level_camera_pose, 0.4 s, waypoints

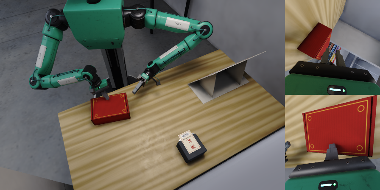R -260 898 584, 34 91 -23, -91 26 -31, 0. L -78 863 604, -60 22 -77, 8 -94 -33, 22. Base. Camera 1777, -3 83 55, 100 3 0
R435725396534591477409526469000 L480716401440522423508406467022 B500500500

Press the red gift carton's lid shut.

R435726396534591477408526470000 L480716401440522423509406466022 B500500499
